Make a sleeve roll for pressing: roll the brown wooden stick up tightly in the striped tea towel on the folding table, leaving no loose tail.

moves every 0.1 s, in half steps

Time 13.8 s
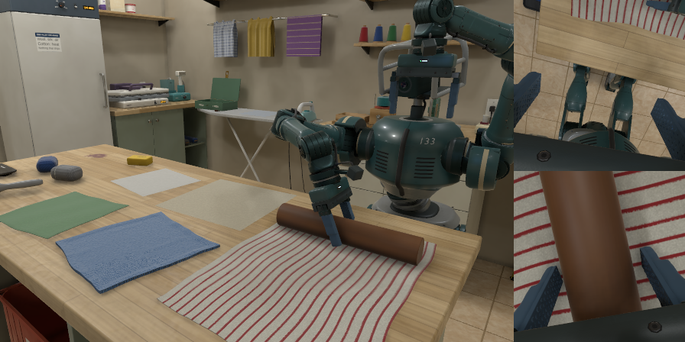C516 R552599445533591476442500419078e523548533 L591532464501600500418500558110e659501483

hold
hold
R500486500 L500516494500484500494e505504490
R500470500 L498532490500468500482e509510479
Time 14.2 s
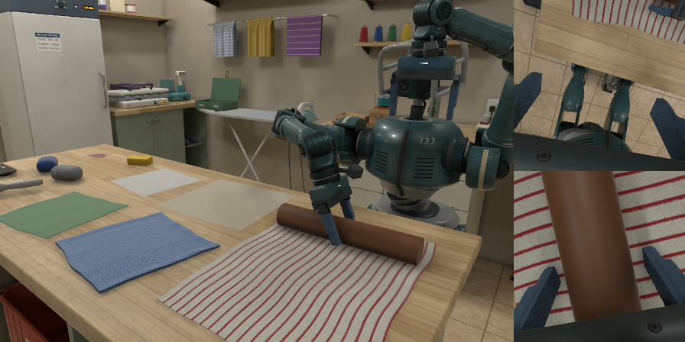C516 R551597445533592476442500419083e523548533 L591534463501600500414501551104e660501483

R500448500 L496550484500450500500e511516466
R497434503500500500495 L495562481500438500481e512522457
R487436516505500507500 L496570478500432500500e511524455
R473454531509500514491 L496570478500430500486e510524460
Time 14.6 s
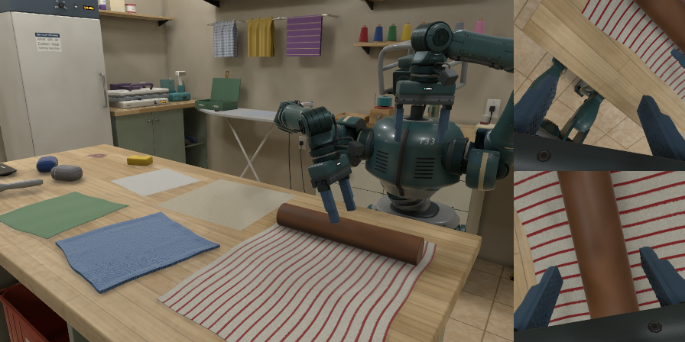C516 R549585448530593479442500419073e525542534 L590548459501600500400501508076e662506474

R459474550514500520500 L494568479501430502500e507524463
R446490565520500525491 L494568479501430502486e505524468
R439496570521502528500 L496570478500430500500e503524469
R443496571521500528491 L495570476500430500485e500522472
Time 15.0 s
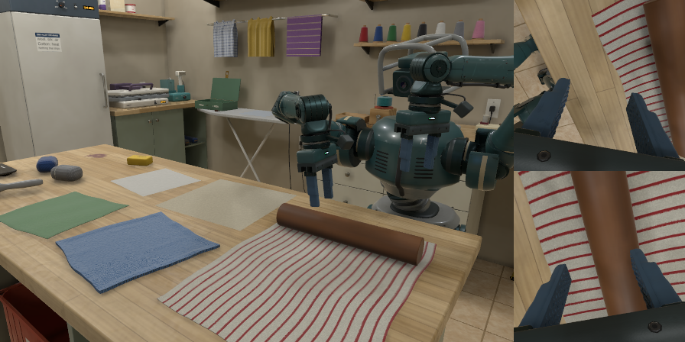C516 R538582461511599491441500419056e523536540 L589563454500600500410500457053e663511467

R458502569517500523500 L495570476500430500500e498522473
R478512566513500518492 L496570478500432500492e495524474
R504524561509500512500 L492578478500446500500e491526476
R525532555504500505497 L488584475498462501500e485536467
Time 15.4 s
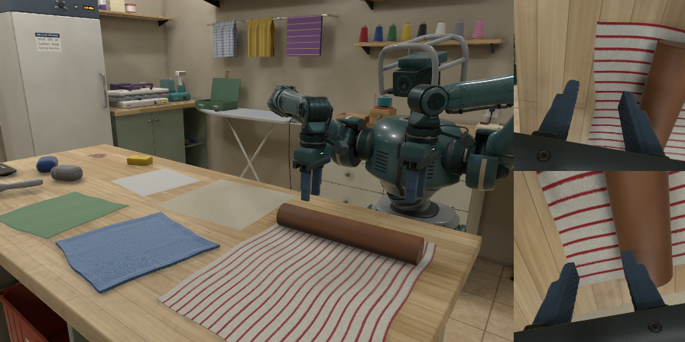C516 R535586475500600499442499419040e520532548 L587579450500600500437500422041e662516461

R526528541 L487576477498480501500e485536467
R519518527 L489558483500494500500
R509510514 L495532491
hold
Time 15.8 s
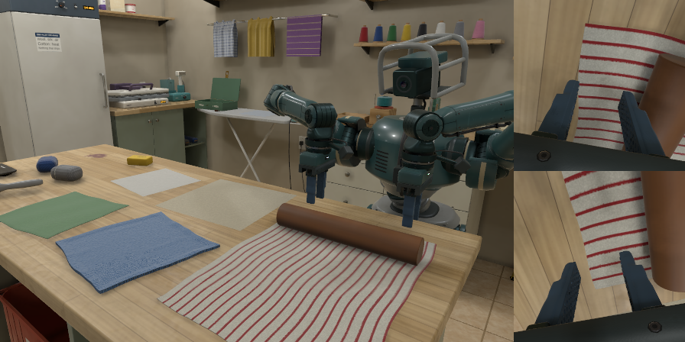C516 R539589480500600499442499419040e518532553 L586589447500600500441500419041e659522456

L500500500
L500500500
R500502500 L500502500
R500516500 L503516503
R499532498 L505532507
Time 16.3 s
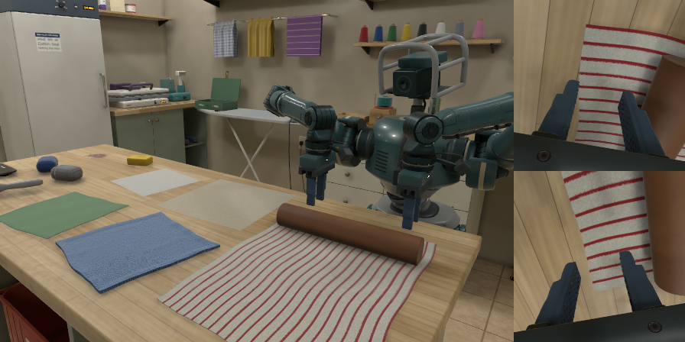C516 R539590480500600500442500419040e517532552 L586590447500600500441500419041e659522456

R499540498e498508494 L505540507
R500538500 L505540507
R500534500 L504536505e503520484
R500530500 L501530502e502524482
